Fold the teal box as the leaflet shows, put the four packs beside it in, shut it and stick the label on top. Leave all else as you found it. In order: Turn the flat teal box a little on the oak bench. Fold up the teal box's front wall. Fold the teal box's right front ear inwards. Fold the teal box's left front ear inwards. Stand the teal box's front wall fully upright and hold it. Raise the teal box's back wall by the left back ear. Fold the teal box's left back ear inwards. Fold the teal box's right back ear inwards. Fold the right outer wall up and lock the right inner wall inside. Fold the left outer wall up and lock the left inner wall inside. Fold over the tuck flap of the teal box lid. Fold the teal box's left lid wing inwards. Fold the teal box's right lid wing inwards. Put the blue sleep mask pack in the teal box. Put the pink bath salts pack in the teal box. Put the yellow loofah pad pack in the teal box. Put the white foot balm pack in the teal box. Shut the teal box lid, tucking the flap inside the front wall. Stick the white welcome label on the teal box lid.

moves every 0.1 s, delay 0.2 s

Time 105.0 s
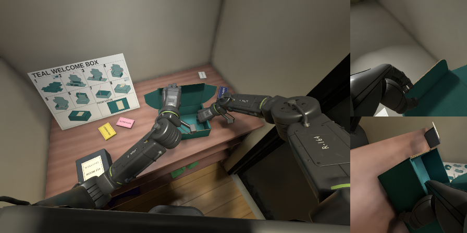C554 R538668361501594533404510473003t514525604i517541603m504540603r490538601l478539591e576578301 L503605349510566574492575434018t513476604i518445605m503446605r489445602l477444592e435624264 E503554

L452541477485493501500
L453539480486494501500t500498500i500503500m500503500r500503500l500504500e464492472
L454533498492501501500t500496500i500505500m500505500r500506500l500506500
L457525519499509500500i500505500m500505500l500506500
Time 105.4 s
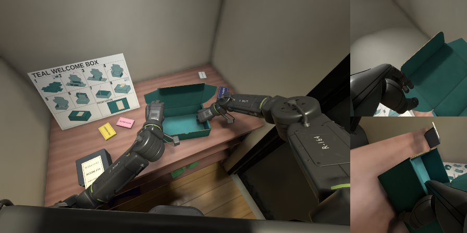C554 R538668361501594533404510472003t514525604i517541603m504540603r490538601l478539591e576578301 L485620339503580560497560420018t513476604i518445605m503446605r489445602l477443592e424624252 E503554

L458520535504516499500t500496500i500505500m500505500r500506500l500506500
L458517541506518499500t500497500i500505500m500505500r500506500l500506500
L459515543507519498500t500497500i500505500m500505500r500506500l500506500
L462514545507519498500t500496500i500506500m500505500r500505499
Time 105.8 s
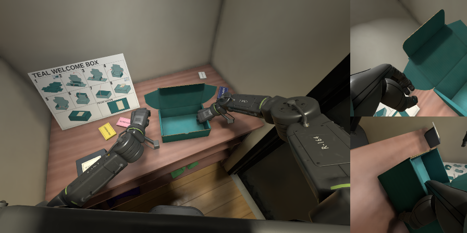C554 R538669361501594533404510473003t514525604i517541603m504540603r490538601l478539591e576578301 L470630343507582556491557418009t513472604i518451605m503451605r489451603l477450592e408618250 E503554

L472511549507519498500m500504500
L483507554506518498500t500496500r500501500
L495504557505514499500t500496500
L503501556503509499500t500496500
